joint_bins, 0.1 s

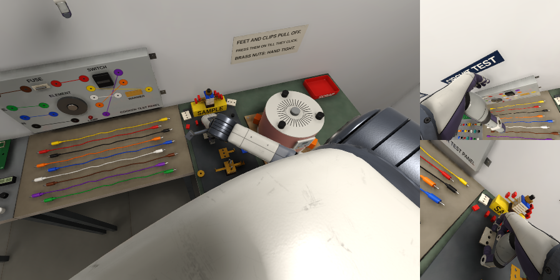R joints -4 29 -20 104 -2 -62 48, 469 -276 807, 0 0 -100, 96 -30 0, 22, tips 16 21 107, 17 73 107, 6 44 64, -10 41 58, -22 41 52. L joints 99 7 -69 76 59 -98 61, 625 -35 1321, 0 0 -100, -100 0 0, 96, tips 15 12 123, 21 -106 124, 4 -106 125, -13 -107 122, -28 -104 102. Torso joints 827. Base. Head -34 60. Camera 106 -37 1521, 41 -28 -87, -56 -83 0

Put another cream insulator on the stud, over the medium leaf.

118 131 131 145 127 120 130 21 128 128 128 128 128 128 128 128 128 128 128 128 128 128 128 128 128 128 128 128 128 128 255 128 128 128 128 128 128 128 128 128 128 128 128 128 128 128 128 128 128 128 128 128
